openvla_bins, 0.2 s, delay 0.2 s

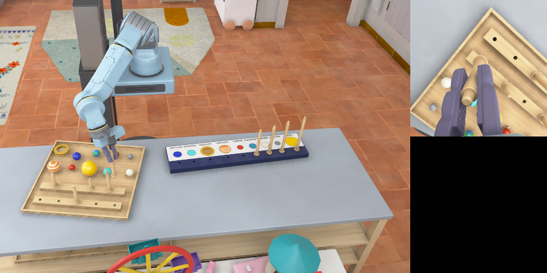R -318 73 1386, 27 88 38, -66 46 -60, 11. Camera 1199, 5 -76 -65

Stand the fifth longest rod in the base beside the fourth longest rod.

163 121 146 129 118 120 0
